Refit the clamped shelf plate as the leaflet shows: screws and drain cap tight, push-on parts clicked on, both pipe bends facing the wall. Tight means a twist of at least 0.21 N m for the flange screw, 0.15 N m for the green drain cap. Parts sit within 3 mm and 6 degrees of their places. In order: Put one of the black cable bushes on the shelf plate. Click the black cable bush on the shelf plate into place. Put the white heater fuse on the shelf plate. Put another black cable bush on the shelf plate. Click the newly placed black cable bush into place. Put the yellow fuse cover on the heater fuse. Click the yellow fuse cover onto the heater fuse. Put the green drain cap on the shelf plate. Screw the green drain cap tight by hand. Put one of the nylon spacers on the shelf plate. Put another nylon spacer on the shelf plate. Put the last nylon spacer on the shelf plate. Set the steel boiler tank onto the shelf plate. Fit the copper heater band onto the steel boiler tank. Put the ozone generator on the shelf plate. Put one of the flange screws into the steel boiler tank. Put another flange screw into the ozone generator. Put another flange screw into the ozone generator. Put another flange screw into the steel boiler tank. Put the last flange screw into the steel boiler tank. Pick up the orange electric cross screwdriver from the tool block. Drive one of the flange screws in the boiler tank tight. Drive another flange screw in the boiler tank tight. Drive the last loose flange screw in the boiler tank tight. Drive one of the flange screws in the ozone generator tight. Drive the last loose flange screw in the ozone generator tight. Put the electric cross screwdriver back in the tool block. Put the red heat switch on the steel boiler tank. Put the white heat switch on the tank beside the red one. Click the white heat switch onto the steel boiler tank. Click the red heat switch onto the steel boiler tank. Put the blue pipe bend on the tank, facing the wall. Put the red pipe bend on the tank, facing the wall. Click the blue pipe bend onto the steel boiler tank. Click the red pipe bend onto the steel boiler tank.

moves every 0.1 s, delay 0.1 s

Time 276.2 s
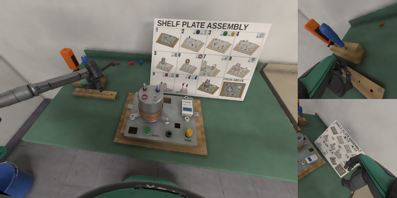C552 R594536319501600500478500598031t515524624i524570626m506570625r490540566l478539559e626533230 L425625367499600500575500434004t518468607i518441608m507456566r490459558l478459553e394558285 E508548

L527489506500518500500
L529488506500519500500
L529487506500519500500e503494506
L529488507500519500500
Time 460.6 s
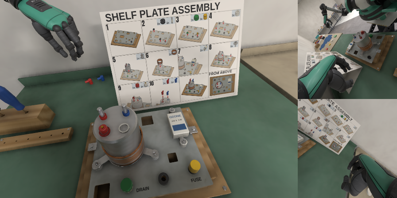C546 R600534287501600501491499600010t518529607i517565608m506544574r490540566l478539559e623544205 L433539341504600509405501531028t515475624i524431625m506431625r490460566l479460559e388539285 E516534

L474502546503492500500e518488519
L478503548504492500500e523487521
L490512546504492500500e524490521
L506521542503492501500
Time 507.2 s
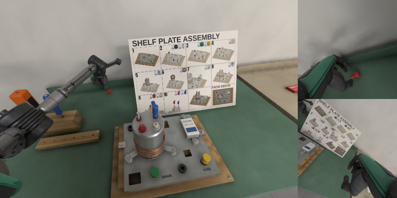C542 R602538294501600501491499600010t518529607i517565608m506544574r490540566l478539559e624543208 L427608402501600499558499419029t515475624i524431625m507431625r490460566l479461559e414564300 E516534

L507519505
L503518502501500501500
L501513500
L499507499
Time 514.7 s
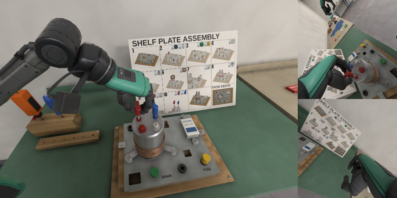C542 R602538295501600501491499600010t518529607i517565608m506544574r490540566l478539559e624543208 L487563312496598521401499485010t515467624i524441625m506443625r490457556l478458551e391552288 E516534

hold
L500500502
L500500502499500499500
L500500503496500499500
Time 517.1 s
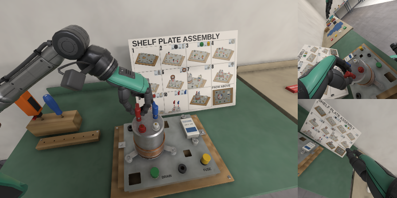C542 R602538295501600501491499600029t559602574i526641600m504652603r483638604l462618590e624543208 L486566313499600500401499485010t515468624i524441625m506443625r490457556l478458551e392555288 E516534

Rt491472515i491433528m500413511r504434513l504466516
Rt479460510i495424515m502406473r506409479l513430501
Rt467455496i499444501m502438453r506430453l515429470
Rt476470493m502478465r503471456l507458460
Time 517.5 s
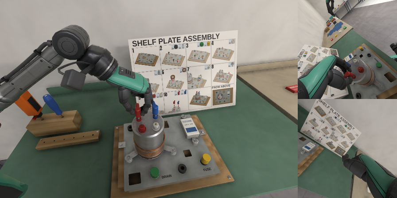C542 R602538294501600501491499600000t547577588i517578629m504565613r487569614l470581604e624543208 L486566313499600500401499485010t515468624i524441625m506443625r490457556l478458551e392555288 E516534

Rm501496488l506490470
Rt495495499i500495499m500499493r500499493
R499500500t497497499i501495499r500500495l501500495 Lt501494498m500501500l500500499
R490501502500498500500i500498500 Lt500498500i500501500l500500499
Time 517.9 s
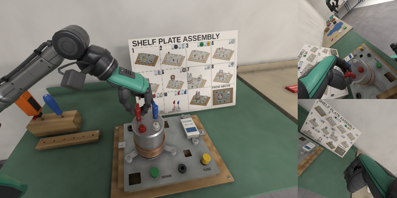C542 R602538294501600501491499600000t523547581i517550625m506544578r490540570l478539561e624543208 L486566313499600500401499485010t515468624i524441625m506443625r490457556l478458551e392555288 E516534

R479502505500495500500 Lt500501500i500499500m500499500l500500501
R467503508500492500500 Lt500501500i500499500l500500501
R457504509500489500500 Lt500502500i500498500m500498500
R452504510500488500500 Lt500502500i500497500m500497500
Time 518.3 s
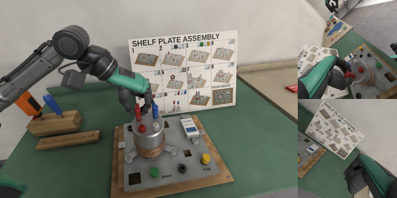C542 R594539296501600501485499599000t521544580i517547624m506544574r490540566l478539559e624545213 L486566313499600500401499485013t514469624i524440625m506442625r490457556l478458552e392555288 E516534

R449505511500488500500 L500499500t500505500i500494500m500493500r500500501
R448505511500487500500 L500489500i500494500m500492500r500502503l501502503
R448505512500487500500 L499478501500499500500t501502500r500501503l500501502
R448505511500487501500 L490474506500495500500r500502506l501502505
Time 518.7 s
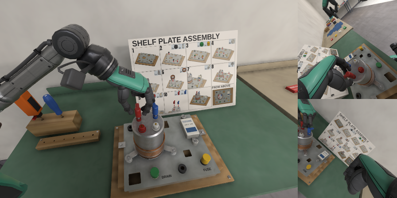C542 R573541300502600501467500595000t521544580i517547624m506544574r490540566l478539559e621549229 L486564313499600500401499485023t514474624i524434625m506436625r490457558l478459552e393555288 E516534

R448505511500487501500 L479476513500489500500r500501504l500500503
R448505511500487501500 L470480518500484500500r500500503l500500503
R448505511500488500500 L466483521500482500500r500500502l500500502
R448505510501488500500 L465485521500482500500r500500502
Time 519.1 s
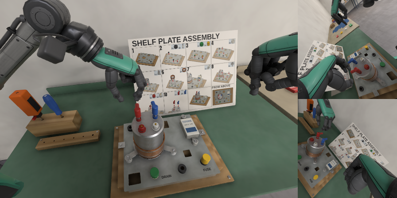C542 R551544305501600500450500587000t521544580i517547624m506544574r490540566l478539559e613552246 L479554318499600500404499471026t515474624i524433625m506433625r490459563l478460557e389550287 E516534

R449505511501488501500 L465484522500481500500r500500502e480478477
R449505511500487501500 L465484522500481500500r500500502l501500501e482477477
R449505511500487500500 L464484522500481500500r500501501e486482480
R448505511501487500500 L464485521500482500500e489484482
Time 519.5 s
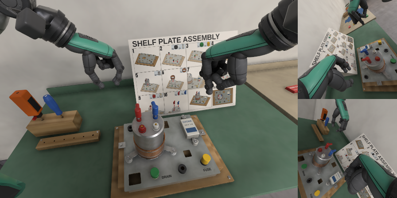C542 R530546310500600500435500576000t521544580i517547624m506544574r490540566l478539559e602552261 L464548327500600500416500446026t515474624i524433625m506433625r490459565l478461559e381541277 E516534

R449505511501488501500 L465485521500482500500
R454504509500489501500 L468485520501483500500
R461505508500490500500 L472488517500485501500
R474507505501494500500 L480491512500489501500
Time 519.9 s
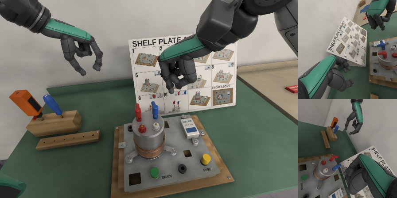C542 R508548314500600500422500563000t521544580i517547624m506544574r490540566l478539559e588551272 L449541336500600500432500426026t515474624i524433625m506433625r490460566l479460559e378535271 E516534

R487510503501497501500 L487494508500492500500
R496507501 L493496504
R500502500 L498498501
hold
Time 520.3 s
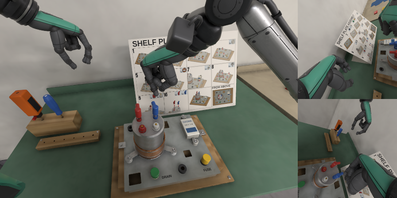C542 R501551315500600501418500558000t521544580i517547624m506544574r490540566l478539559e583552275 L443539339500600500442500418026t515474624i524433625m506433625r490460566l479460559e377534270 E516534

hold
R500500500
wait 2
R494507503
R488515506
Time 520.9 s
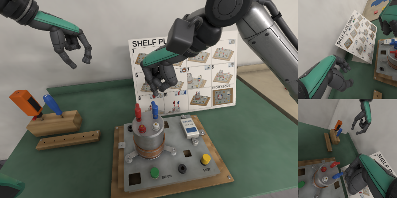C542 R501551315500600501419499558000t521544580i517547624m506544574r490540566l478539559e583552274 L442539340500600500442500419026t515474624i524433625m506433625r490460566l479460559e377534270 E516534

R486518507499500500500
R489516506
R494514503
R498513501
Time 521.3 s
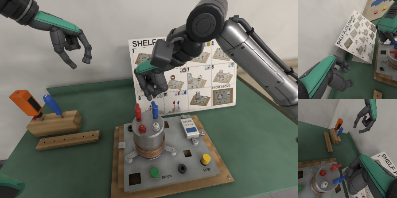C542 R496558318500600500418500558000t521544580i517547624m506544574r490540566l478539559e580555275 L443539339500600500442500419026t515474624i524433625m506433625r490460566l479460559e377534270 E516534

R500512500
R500510500
R501506500
R502502500
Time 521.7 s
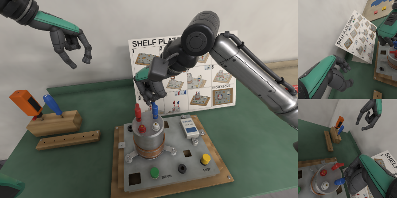C542 R495563318500600500419500558000t521544580i517547624m506544574r490540566l478539559e581557274 L443538340500600500442500419026t515474624i524433625m506433625r490460566l479460559e377534270 E516534

R503500501
R503499501
R502499501
hold
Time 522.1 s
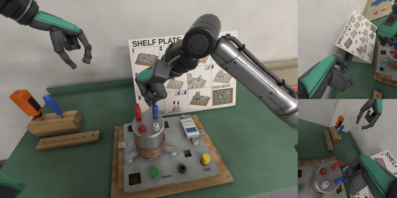C542 R496564319500600500419500558000t521544580i517547624m506544574r490540566l478539559e581558274 L443538340500600500442500419026t515474624i524433625m506433625r490460566l479460559e377534270 E516534

R500499500
R498497500
R498491500
R499486499
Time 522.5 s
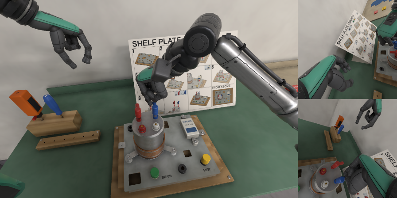C542 R496563319500600500419500558000t521544580i517547624m506544574r490540566l478539559e581557274 L442539340500600500442500419026t515474624i524433625m506433625r490460566l479460559e377534270 E516534

R503484497
R507485494
R510484493
R510483492
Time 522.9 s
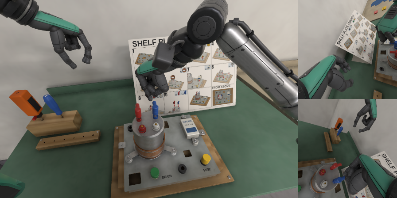C542 R497557318500600500419500558000t521544580i517547624m506544574r490540566l478539559e581555275 L443539340500600500442500419026t515474624i524433625m506433625r490460566l479460559e377534270 E516534

R508486494
R505490496
hold
R501499499
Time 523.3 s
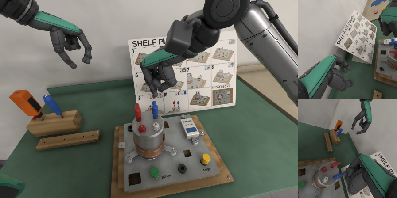C542 R501552315500600500419499558000t521544580i517547624m506544574r490540566l478539559e583552275 L443538340500600500442500419026t515474624i524433625m506433625r490460566l479460559e377534270 E516534

hold
hold
hold
R500509499
R500518499
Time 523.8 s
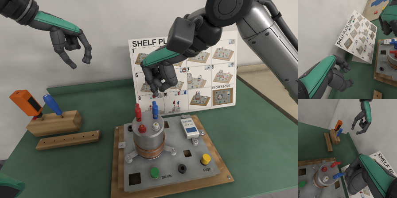C542 R501552315500600500419500558000t521544580i517547624m506544574r490540566l478539559e583552275 L443539340500600500442500419026t515474624i524433625m506433625r490460566l479460559e377534270 E516534

R500519499
R500514500501500500500
R500511500
R500509500
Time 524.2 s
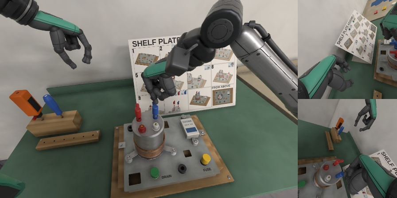C542 R501559315500600501419499558000t521544580i517547624m506544574r490540566l478539559e585556272 L442539340500600500442500419026t515474624i524433625m506433625r490460566l479460559e377534270 E516534

R500508500
R500508500
R501511499
R501514499
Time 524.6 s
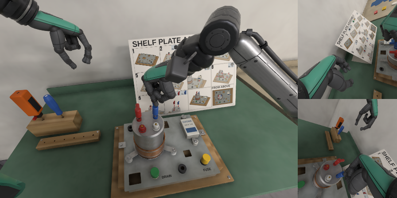C542 R501561315499600502419498558000t521544580i518545624m506544574r490540566l478539559e585558272 L443538340500600500442500419026t515474624i524433625m506433625r490460566l479460559e377534270 E516534

R501517500i500503501
R501519500
R501520500i499506502
Ri499508503
Ri498509503
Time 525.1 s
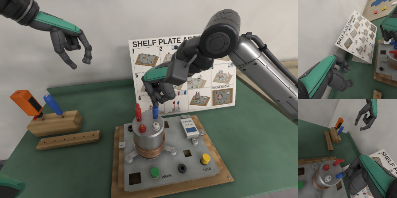C542 R500561316498600503419497558000t521543580i518543623m506544574r490540566l478539559e586559272 L443539340500600500442500419026t515474624i524433625m506433625r490460566l479460559e377534271 E516534

R502520499
R502517499i498508503
R499500499498498498500i498509503
R494483500498496498500i498510503
R483475499499491499500
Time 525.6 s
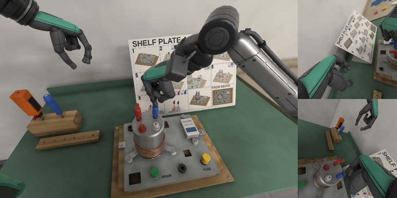C542 R500560315499600501418499557000t521544580i517549625m506544574r490540566l478539559e585558272 L442538339500600500442500419026t515474624i524433625m506433625r490460566l479460559e377534270 E516534

R475476496499487498500i500499500e482474516
R474482495499485499500i500498499e486473513
R477486496499486499500i500498499e485479510
R485495498499491500500
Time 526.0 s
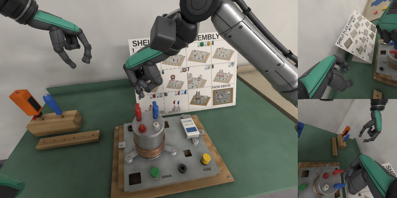C542 R491551314501600499409502541000t521544580i517549625m506544574r490540566l478539559e578548278 L442538339500600500442500419026t515474624i524433625m506433625r490460566l479460559e378534270 E516534

R493503499500495500500i500498500
R498505499i500498499
Ri500499500
hold
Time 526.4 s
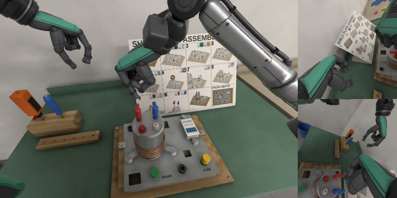C542 R487551313502600499406502534000t521544580i517546624m506544574r490540566l478539559e574547279 L443539340500600500442500419026t515474624i524433625m506433625r490460566l479460559e377534270 E516534

Ri500501501
hold
hold
R501510500500500501500
R501519499501500502500
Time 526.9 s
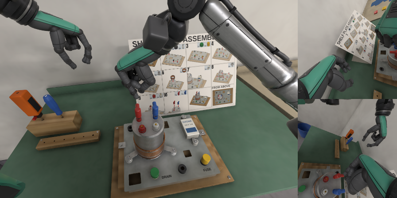C542 R488552313502600499406502534000t521544580i518547624m506544574r490540566l478539559e575547279 L443539340500600500442500419026t515474624i524433625m506433625r490460566l479460559e377534270 E516534

R501519499
R500514499501501501500
R500511500
R500510500
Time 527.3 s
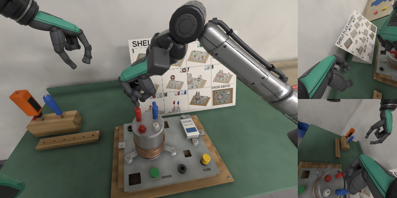C542 R488559313500600500406500535000t521544580i518547624m506544574r490540566l478539559e577552277 L442539340500600500442500419026t515474624i524433625m506433625r490460566l479460559e377534270 E516534

R500508500
R500509499
R501512499
R501515500
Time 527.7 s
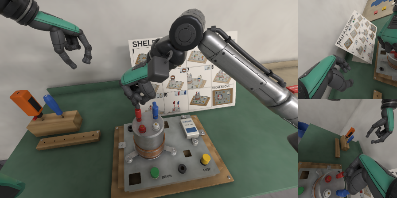C542 R487561313499600501406498535000t521544580i518545624m506544574r490540566l478539559e578554277 L443539340500600500442500419026t515474624i524433625m506433625r490460566l479460559e377534270 E516534

R502518500
R502520500i499503501
Ri499506502
R503521500i499507502
hold
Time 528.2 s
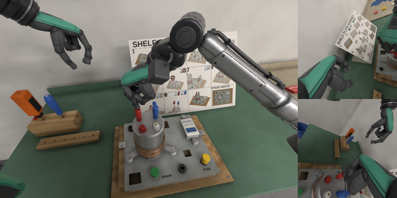C542 R487561314497600502406497535000t521544580i518544623m506544574r490540566l478539559e578555277 L443539340500600500442500419026t515474624i524433625m506433625r490460566l479460559e377534271 E516534

Ri498509503
R503517500i498510503
R504501500
R507484500i499507502
R520474498i498507502
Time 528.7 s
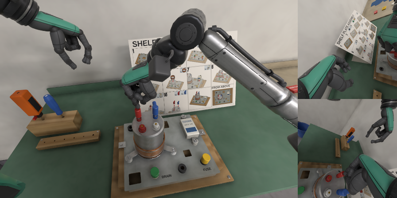C542 R488560313499600500406499535000t521544580i517548625m506544574r490540566l478539559e578554277 L442539340500600500442500419026t515474624i524433625m506433625r490460566l479460559e377534270 E516534

R535473494i500502501
R546477491i500499500
R548479492
R544481494
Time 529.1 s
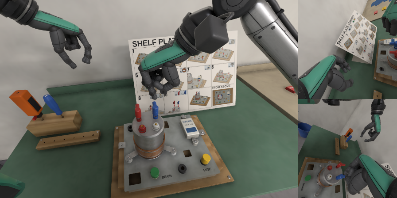C542 R503550311499600501406499535000t521544580i517549625m506544574r490540566l478539559e585551274 L443538340500600500442500419026t515474624i524433625m506433625r490460566l479460559e377534270 E516534

R537484495
R527488496
R518492497
R509496498
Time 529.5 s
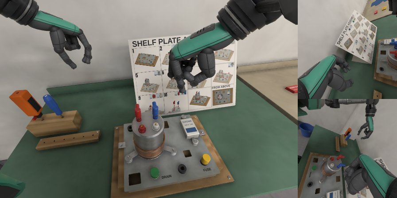C542 R517544309500600501406499535000t521544580i517547624m506544574r490540566l478539559e594549269 L442539340500600500442500419026t515474624i524433625m506433625r490460566l479460559e377534270 E516534

hold
R500500500
hold
hold
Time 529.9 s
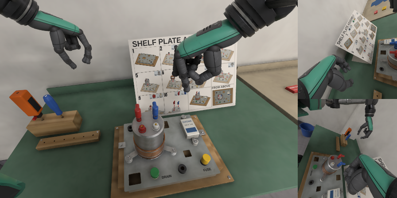C542 R519543309500600501406500535000t521544580i517547624m506544574r490540566l478539559e595549268 L442539340500600500442500419026t515474624i524433625m506433625r490460566l479460559e377534270 E516534

hold
hold
hold
hold
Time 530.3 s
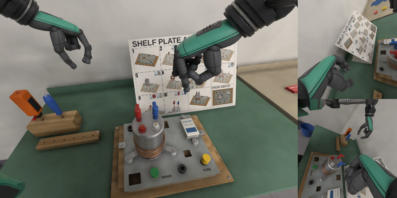C542 R519543309500600501406500535000t521544580i517547624m506544574r490540566l478539559e595549268 L443539340500600500442500419026t515474624i524433625m506433625r490460566l479460559e377534270 E516534

hold
hold
hold
hold
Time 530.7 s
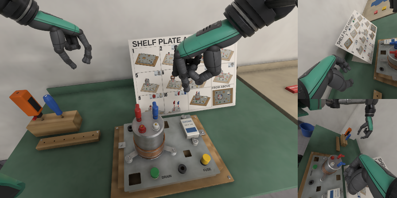C542 R519543309500600501406500535000t521544580i517547624m506544574r490540566l478539559e595549268 L443539340500600500442500419026t515474624i524433625m506433625r490460566l479460559e377534270 E516534

done
